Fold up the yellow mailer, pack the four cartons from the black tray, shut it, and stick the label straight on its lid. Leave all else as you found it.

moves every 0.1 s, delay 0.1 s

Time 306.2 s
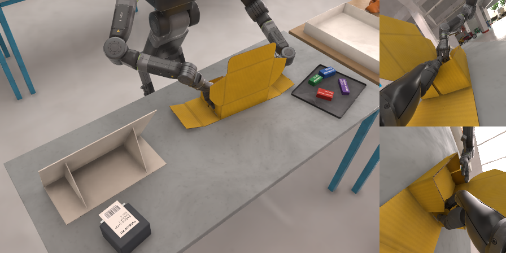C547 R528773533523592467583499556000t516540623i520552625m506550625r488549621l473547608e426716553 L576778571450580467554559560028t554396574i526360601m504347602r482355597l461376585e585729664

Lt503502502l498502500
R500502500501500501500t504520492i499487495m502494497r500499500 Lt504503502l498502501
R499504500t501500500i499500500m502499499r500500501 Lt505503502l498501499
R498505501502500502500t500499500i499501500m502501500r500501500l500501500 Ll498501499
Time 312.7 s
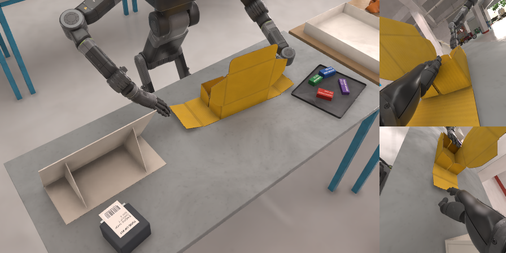C547 R456767515495600499598505517040t531579596i525632608m504636615r484632609l466617592e386691561 L576778571449580467554559560027t551395574i526359601m504347602r482355597l459372578e585729664

R501506501500500499500t506498501 Lt500501502l499500498
R502519501501500498500t506498501 Ll499500498
R505529503501500497500t506498501 Ll499500498
R508531504501500497500t506499500 Ll499500498
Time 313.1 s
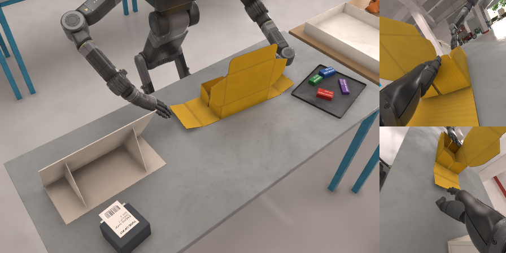C547 R457772516497600500599503517044t538576596i525632608m504639614r484634608l465618591e387692561 L575778571449580467554559560027t550395574i526359601m504347602r482355597l459372578e585729664

R511522506t503502497 Ll499500498
R516509509499500501500t502503496 Ll499500498
R519494511499499502500t502502496 Ll499500498
R520482510499498502500t503501498 Ll500500498
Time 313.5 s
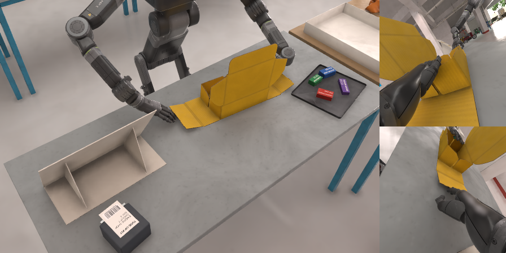C547 R461780518498600500599502517043t543578593i524632608m504639614r484634608l465618591e390698561 L575778571449580467554559560027t550395574i526359601m504347602r482355597l459372578e585729664

R519475507500497501500t504501498i501500500 Ll500500498
R521472504500496499500t504501498i501499501e504492493 Ll500500498
R523473503501494498500t504501498i501498502m500501500 Ll500500498
R525476502501493497500t504501498i500501500 Ll500500498
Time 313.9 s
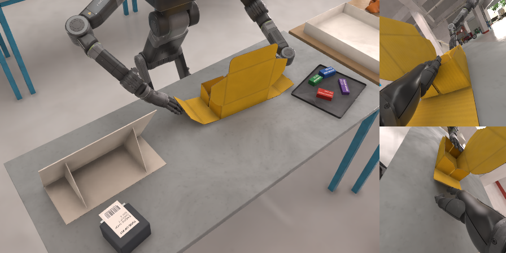C547 R469770521498600499598502522041t548579591i525631609m504639614r484634608l465618591e391696559 L575778571449580467554559560027t550395574i526359601m504347602r482355597l459372578e585729664

R528478501501493496500t504501497m499503499 Ll499500498
R530480501502492496500t503501497m499503498 Ll499500498
R531482501502492496500t502500499m499504497 Ll499500498
R532484502502492495500i500502498m500504496 Ll500500498
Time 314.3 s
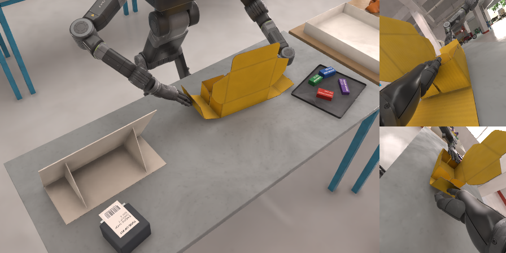C547 R479762521503600501595497531040t552580588i525632609m504639615r484634608l465618591e396697556 L575778571449580467554559560027t551395574i526359601m504347602r482355597l459372578e585729664

R533486503502492495500t501500500i500501499m500506494 Ll500500498
R533488505502492495500m500505493 Ll500500498
R532491508502495495500t501501499m500504495 Ll499500498
R530494513502498495500m500502498 Ll499500498
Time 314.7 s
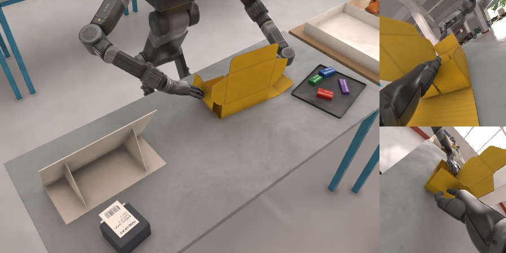C547 R493756523510599505590489542041t553580587i525632609m504642611r484634608l465618591e406701552 L575778571450580467554559560027t550394574i526359601m504347602r482355597l459372578e585729664

R529498516503499495500m500499502 Ll499500498
R529502517503500494500m499494507e512509500 Ll499500498
R528507517503500494500m499494507e512511501 Ll499500498
R527512516503500494500m499494506e513514503 Ll499500498
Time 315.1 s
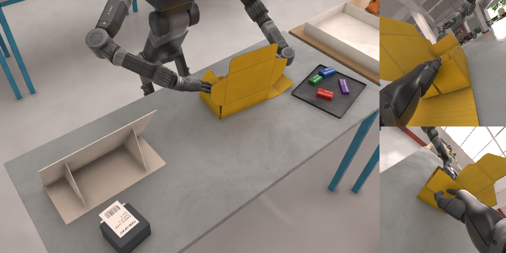C547 R505756529518598509588480543039t554581587i525632609m504638615r484634608l465618591e412705551 L575778571450580467554559560027t550394574i526359601m504347602r482355597l459372578e585729664

R520513512502500495500m500497503 Ll499500498
R511507507m501503497 Ll499500498
R504503503500500500500t499500500m501509492 Ll499500498
Rm502507493 Ll499500498
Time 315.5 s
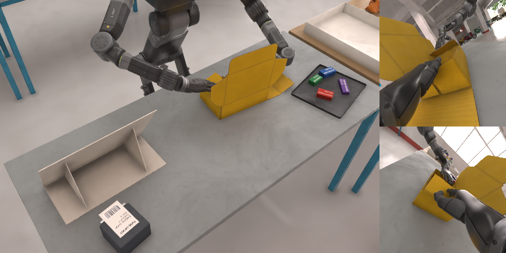C547 R512760533524596511587473542037t554581587i525632609m504635618r484634608l465618591e415710552 L575778571450580467554559560027t550394574i526359601m504347602r482355597l459372578e585729664

Rm502508492 Lt500502503l499500498
Rt500499501m502507493 Ll499500498
Rm501505496 Ll499500498
Rm500499502 Lt501501502l499500498
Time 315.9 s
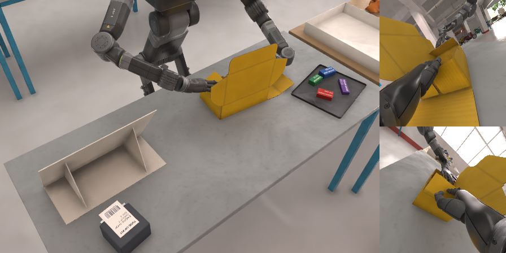C547 R512760533524596511587474542042t553581587i525632609m505644609r484634608l465618591e416710552 L575778571450580467554559560027t549395575i526359601m504347602r482355597l459372578e585729664

Rm498494507 Ll499500498
R502500501500500500500t502487512i498485510m498470516r503470514l505489509 Ll499500498
R506501502501500499500t489461530i496466516m499453515r503464514l507480514 Ll499500498
R510502503502499497500t461439534i497466513m500456511r502469509l506480513 Ll499500498
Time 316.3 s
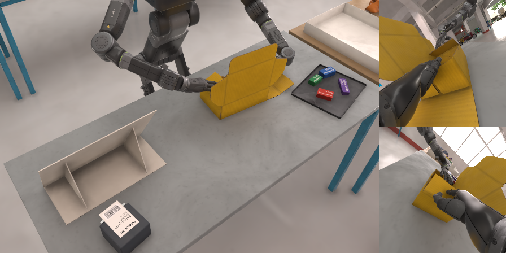C547 R513759533525596512587473542038t555573595i524622616m504629619r486616617l468612597e416710552 L575778571450580467554559560027t550395575i526359600m504347602r482355597l459372578e585729664

R512503503502499496500r501484501 Ll499500498
R512505504502499497500t473471507i500490500m500485501r500488500l501494503 Ll500500498
R512506504502499497500t491485500i499489499m500487500r500488500l501493503 Lt501501501l500500498
R512506504502500497500t498492500i499488500m500487501r500487500l501492503 Ll500500498
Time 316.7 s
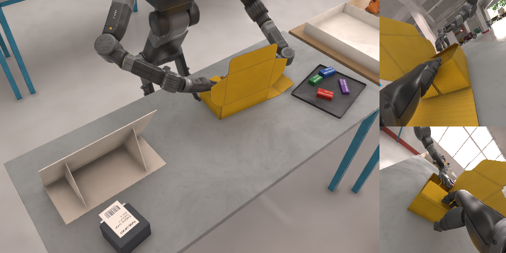C547 R517759535531594515584465542062t516517625i522592625m504596625r487590621l471595607e418712553 L575778571450580467554559560027t550395575i526359600m504347602r482355597l459372578e585729664

R513505503502500497500t499501500i499488500m500487501r500494500l501492502 Ll500500498
R513505503502500497500t500501500i500494501m499488501r500495500l501494500 Ll500500498
R513504503502499496500t500502500i500495500m499495500r500497500l500496500 Lt501502502l499500498
R513504504502499496500t500502500i500496500m499495500r500497500l500496500 Ll499500498
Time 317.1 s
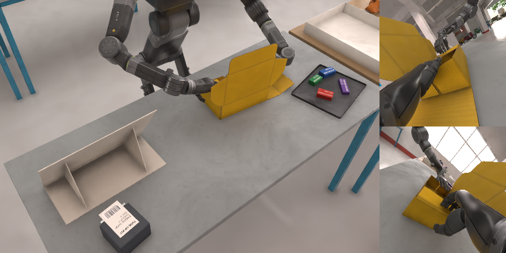C547 R522760536537591519581459542052t515514625i521580626m504581625r487580621l473584609e422716554 L575778571450580467554559560027t551394574i526359600m504347602r482355597l459372578e585729664

R513504504502499496500t500500499i500499500m500499500r500496500l500493500 Ll499500498
R512505505t500505499i500498500m500498500 Lt500501502l499500498
R509508504498500505500 Ll499500498
R507511503494500511500t500504500 Lt500501502l499500498
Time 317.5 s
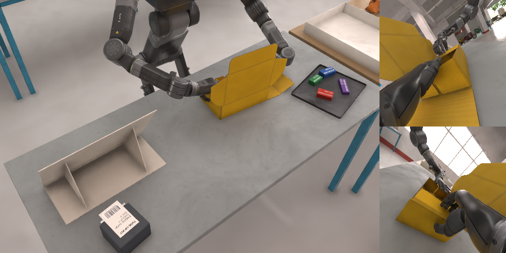C547 R527761538541589521579454542046t515517624i521577625m504579625r488575622l473577609e426719555 L575778571450580467554559560027t550394574i526359600m504347602r482355597l459372578e585729664

R506512503492500514500e508488489 Lt499501502l499500498
R506513503492500515500t500498500m500498500r500502500l500502500 Ll499500498
R505514503492500516500t500499500m500498500 Ll500500498
R505512503493500514500m500498500 Ll500500498
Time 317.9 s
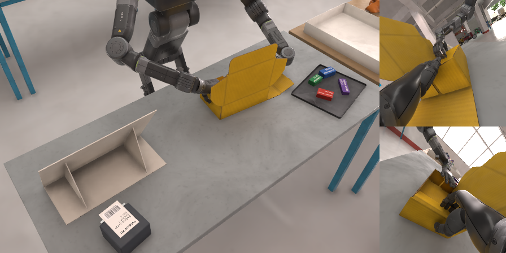C547 R528765538525596513585472545045t515517624i521577625m504578625r488576622l473578609e429715552 L575778571450580467554559560026t549394574i526359600m504347602r482355597l459372578e585729664

R503507501495500508500t500500501m500498501 Lt499501502l500500498
R501503500 Ll499500498
Rt500502500 Ll499500498
Ll499500498
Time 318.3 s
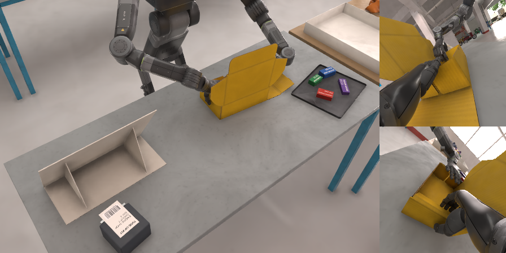C547 R529768539513599507587485546047t515515625i521577625m504577626r487577621l473579609e433713550 L576778571449580467554559560026t549394574i526359600m504347602r482355597l459372578e585729664

Rm500498500 Ll500500498
R500502499500500501500t501509499i500496499m500496499r500494500l500494500 Ll500500498
R499503498499500502500m500497499 Ll500500498
R498503498499500502500i500496500m500497499r500495500l500495500 Ll499500498
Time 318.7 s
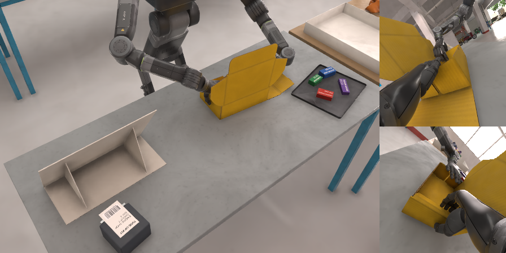C547 R529769539512599506587486547043t515517624i521575625m504576625r487574622l472576609e433713550 L575778571449580467554559560026t549394574i526359600m504347602r482355597l459372579e585729664

R498503498499500502500t500507499i500496500m500496499r500499500l500498500 Ll499500498
R498504498499500502500t500508499i500495500m500496499r500498500l500498500 Ll499500498
R498504498499500502500t500508499i500494499m500495499l500498500 Ll499500498
R498503498t500508499i500494499m500495499r500497499l500498500 Ll499500498
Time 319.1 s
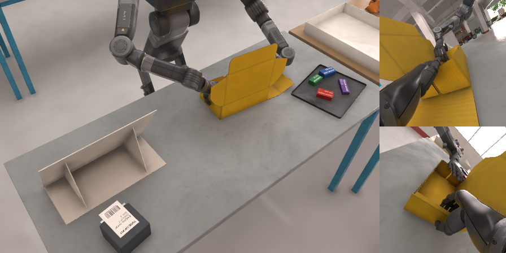C547 R528770538509599505588490547035t515523624i521572625m504573625r487572622l472572609e433712549 L575778571449580467554559560026t549394574i526359600m504347602r482355597l459372579e585729664

R499503498499501502500t500508499i500493499m500495500r500497499l500497500 Ll500500498
R499503497t500509499i500493499m500495500r500498500 Ll500500498
R499503497499500502500t500509498i500493498m500495499l500497500 Ll500500498
R498503498499500502500t500511498i499492499m500495499r500499500l500497500 Ll499500497
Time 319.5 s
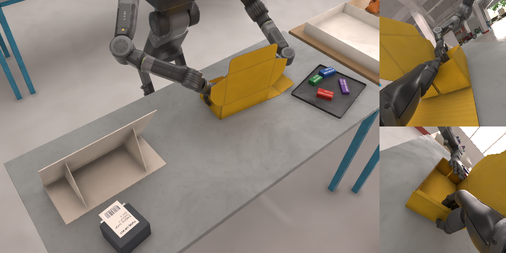C547 R527771537507600504588492546024t516529623i521567625m504568625r487569621l472569609e433712549 L575778571449580467554559560026t549394574i526359600m504347602r482355597l459372579e585729664

R499503498499500502500t500510498i499492499m500495499r500498500l500497500 Ll499500497
R499503498499500502500t500510497i499492498m500495499l500497500 Ll499500497
R499504498t500511497i500492498m500495499r500498500l500497500 Ll500500498
R500503498499500501500t500511497i500493498m500495499r500498500l500497500 Ll500500498
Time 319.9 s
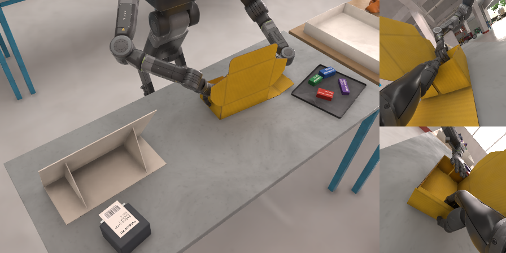C547 R525772536504600502588496547011t516535622i520561624m504563624r488567621l472565609e434712549 L575778571449580467554559560026t548394574i526359600m504347602r482355597l459372578e585729664

Rt500510497i500493498m500497500r500498500 Ll500500498
Rt500511497i500494498m500498500r500498500l500498500 Ll500500498
Rt500512496i500493498m500497499r500498499l501498500 Ll500500498
Rt500513496i499492498m500496499r500497499l501498500 Li500500499l499500498
Rt500514495i499491497m500495499l500498500 Lt500501503l499500498
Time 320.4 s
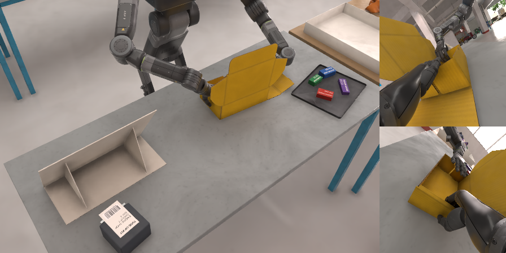C547 R525773536503600501588497547005t516538622i521558623m504559623r488564621l472562609e434711549 L575778571449580467554559560027t548394574i526359600m504347602r482355597l459372578e585729664

Rt500516494i499490496l500498500 Ll499500498
Rt501518493i500489496m501494498r500499500l500498500 Li501496495l500500498
Rt501519492i500488496m501494497 Lt500502502l500500498
Rt501520492m501493497r500499500l501498499 Lt501502502l500500498
Rt501522491i499487495r500499500l501497499 Ll500500498
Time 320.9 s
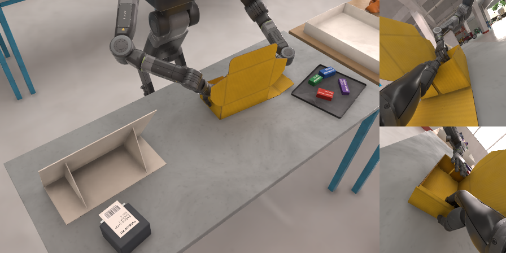C547 R525772536503600501588496547004t516538622i521557624m504558624r488562620l472560610e434711549 L575778572450580467554559560026t550394574i527360601m504347602r482355597l459372579e585729664

Rt501523490m500492497r500499500l501498499 Lt500501503i500497496l500500497
Rt501524489i499486494m500491496r500498500
Rt501525489i499485494 Lt499502502l500500497
Rt501526488r500498500 Ll500503504
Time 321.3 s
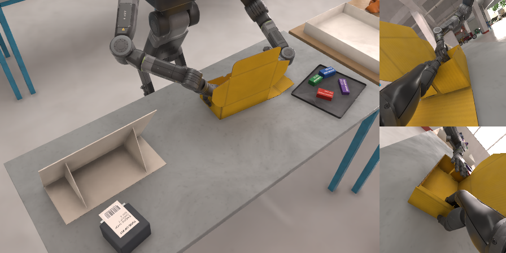C547 R525772536503600501588496547004t516538622i521557624m504558624r488561620l473559609e434711549 L575778572449580467554559560027t552395574i527359601m504347602r482355597l459372578e585729664

Rt502527487m500491495r500498500l500499500 Lt501503503l501506510
Lt504503503l501504508
Rt502529486i499484493m500490495r500497499
Lt502502503l500502503
